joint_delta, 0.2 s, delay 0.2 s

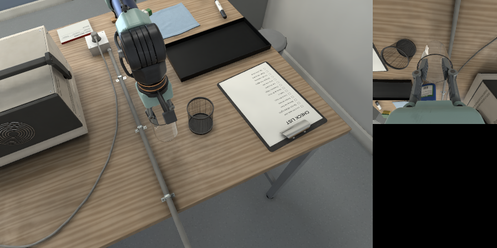R joints 2 10 80 0 -89 -6, 399 -17 1005, 1 0 -100, 6 -100 0, 32. Torso joints 580. Camera 765 -69 1538, -50 16 -85, 40 91 -7

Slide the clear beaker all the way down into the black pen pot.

R387486594499418576502
